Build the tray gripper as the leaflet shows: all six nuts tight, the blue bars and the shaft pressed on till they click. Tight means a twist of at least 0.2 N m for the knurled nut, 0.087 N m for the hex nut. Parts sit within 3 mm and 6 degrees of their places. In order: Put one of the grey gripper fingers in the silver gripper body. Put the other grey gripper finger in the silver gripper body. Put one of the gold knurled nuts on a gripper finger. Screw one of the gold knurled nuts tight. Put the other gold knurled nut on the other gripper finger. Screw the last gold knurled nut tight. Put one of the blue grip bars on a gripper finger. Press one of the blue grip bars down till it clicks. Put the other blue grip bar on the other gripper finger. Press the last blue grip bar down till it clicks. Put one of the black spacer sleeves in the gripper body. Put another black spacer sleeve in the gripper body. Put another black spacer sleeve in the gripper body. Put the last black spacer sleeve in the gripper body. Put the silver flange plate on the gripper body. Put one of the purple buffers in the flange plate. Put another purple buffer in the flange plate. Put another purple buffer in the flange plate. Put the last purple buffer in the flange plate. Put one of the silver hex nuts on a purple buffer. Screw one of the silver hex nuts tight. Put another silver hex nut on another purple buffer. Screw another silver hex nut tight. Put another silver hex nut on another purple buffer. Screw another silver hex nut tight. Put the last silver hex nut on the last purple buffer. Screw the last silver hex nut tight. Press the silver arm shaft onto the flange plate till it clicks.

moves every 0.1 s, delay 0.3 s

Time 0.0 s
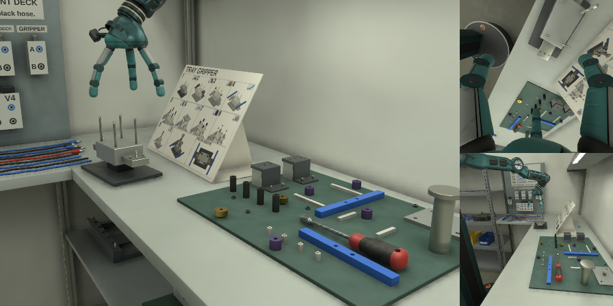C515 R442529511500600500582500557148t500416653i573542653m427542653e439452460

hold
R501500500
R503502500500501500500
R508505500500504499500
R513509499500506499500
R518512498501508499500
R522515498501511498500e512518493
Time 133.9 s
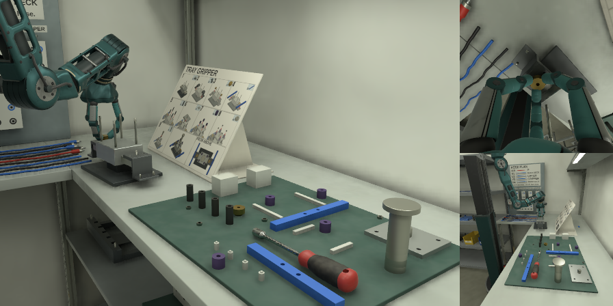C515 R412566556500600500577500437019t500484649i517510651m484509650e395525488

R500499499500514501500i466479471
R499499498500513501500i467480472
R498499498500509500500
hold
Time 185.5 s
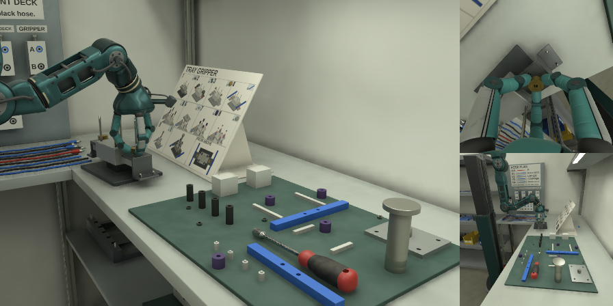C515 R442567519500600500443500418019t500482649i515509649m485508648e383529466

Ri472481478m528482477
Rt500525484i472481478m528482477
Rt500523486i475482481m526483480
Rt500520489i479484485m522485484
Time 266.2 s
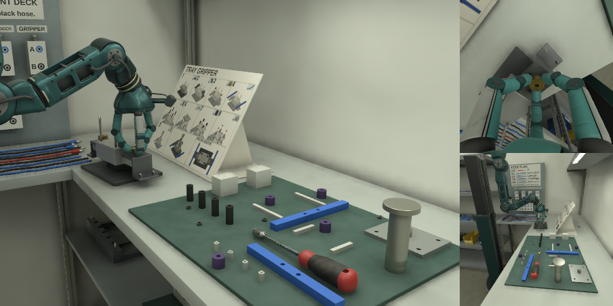C515 R443567520500600500440500420019t500483651i516509651m484509651e383529466

Rt500526483i464480469m535481471
Rt500514493i480488488m520489489
Rt500499500i500500501m500500501
Ri501500500m499500500
Rt500498500i501501500m499501500
R500499499500492501500t500498500i501501499m499500499
R500500499500477501500t500498500i502501499m499501499
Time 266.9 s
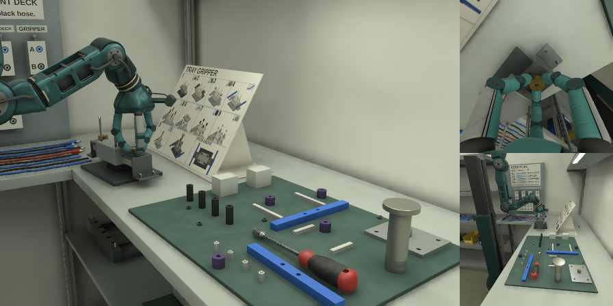C515 R443566520500600500440500420022t500482651i517510652m483510652e383529466

R500500500500466500500t500497500i503502500m498501499
R500500500500462500500t500499500i502501500m498501499
R500500500500469500500t500498500i502501500m498501500
R500500500500484500500t500498501i502501501m498501501
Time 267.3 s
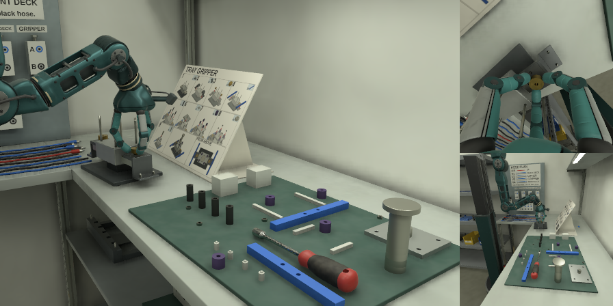C515 R443566519500600500458500409026t500479651i519511651m481511652e384529467

Rt500497501m498501501
Rt500497501i502501501m498501501
hold
hold
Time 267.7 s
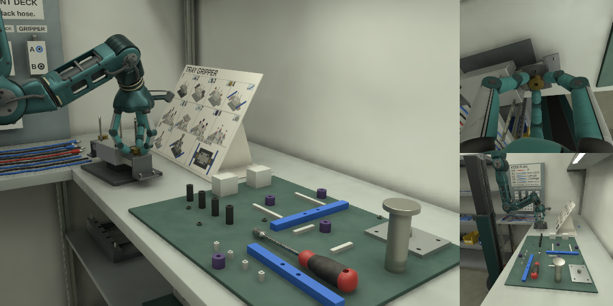C515 R443566519501600500492500400032t500476652i521512652m479512652e387529469

hold
R500502500
R500502500
hold
hold
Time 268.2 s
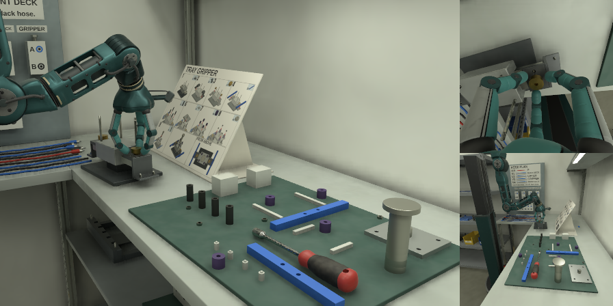C515 R443566519500600500492500400035t500474652i522513653m478513652e387529469

Rt500502500i497498500m502499500
Rt500508500i492496500m507496500
Rt500511500i489494500m510494500
Rt500511500i491495500m510494500
Rt500507496i490494494m509495495
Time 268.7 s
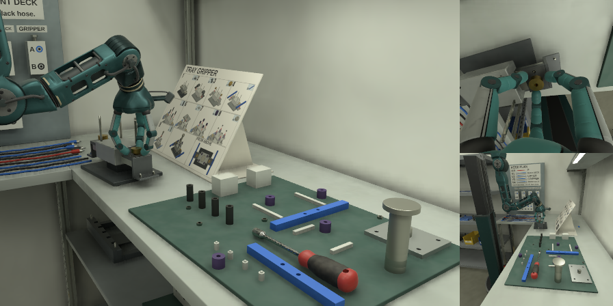C515 R443566519500600500491500400033t500475652i521512653m479512652e387529469

R500501500500503500500t500515491i479488485m520488486
R500501500500516501500t500524484i469482474m530483475
R500500500500529500500t500526483i467481473m532481474
R499499500500536500500t500527483i466481472m534480472
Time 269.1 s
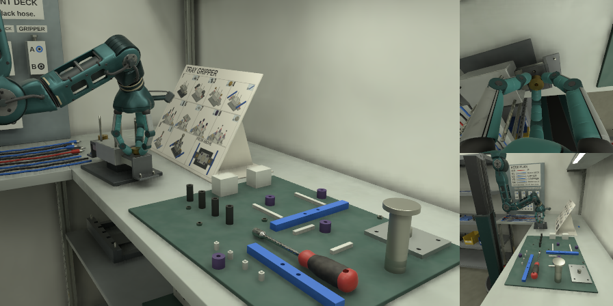C515 R443566519500600500491500400021t500481653i516509653m484509653e387529469

R499498500500536499500t500528482i465480470m536479469
R499498500501524499500
hold
hold
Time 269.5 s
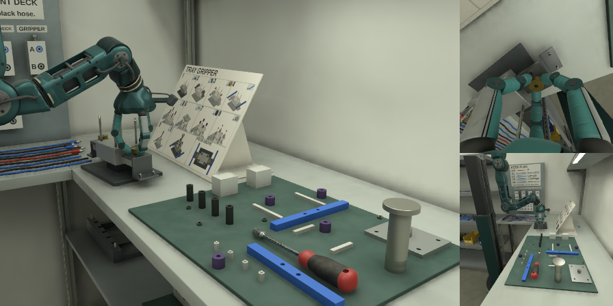C515 R443567519500600500453499412019t500483651i515508651m484509652e384529467

R499498501500500500500
hold
hold
Rt500521487i472484479m529483478
Rt500508497i489494495m511494495
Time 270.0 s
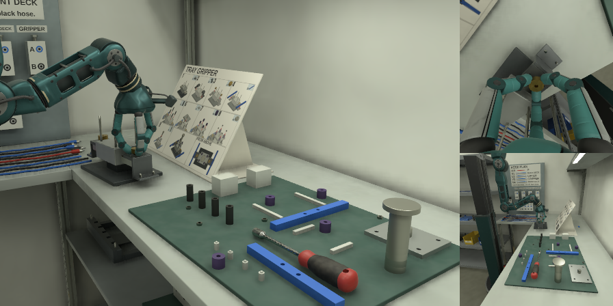C515 R443567519500600500440500420019t500483651i515509651m484509652e383529466

Rt500499500i501500500m500500501
R499499500500497500500t500499500m499501500
R499499500500484500500t500499499i501500499m499501499
R500500500500471500500t500499499i501500499m498501499
R500500500500463500500t500498499i502501499m497502499
R500500500500464500500t500497500
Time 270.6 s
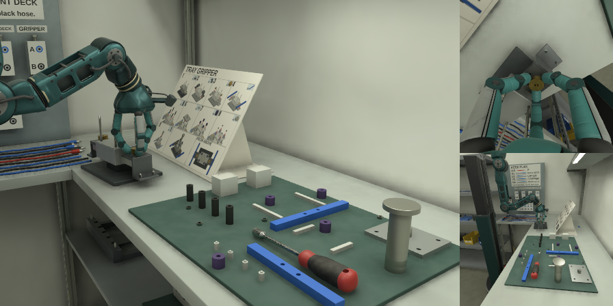C515 R443566519500600500443500418024t500480652i517510652m482510652e383529466

R501499500500476500500t500498500m498501500
Rt500501500
Rt500500501i502501501
Rt500499501i502501501m499501501
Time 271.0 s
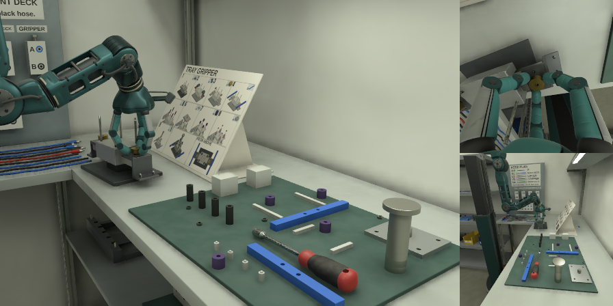C515 R443566519501600500488500401029t500477651i519511651m480512651e386529468

Rt500494501i505503501m496502501
Rt500490501i509505501m492505501
hold
Rt500494500i505503500
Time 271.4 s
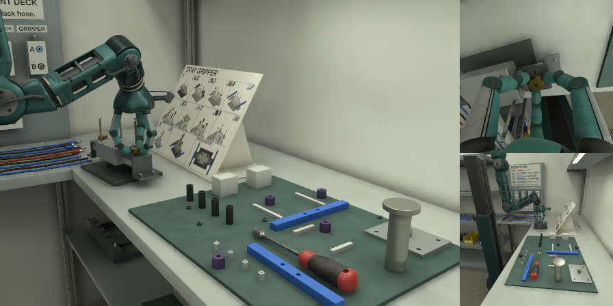C515 R443566519500600500492500400031t500477652i520512652m479512652e387529469

hold
hold
hold
hold
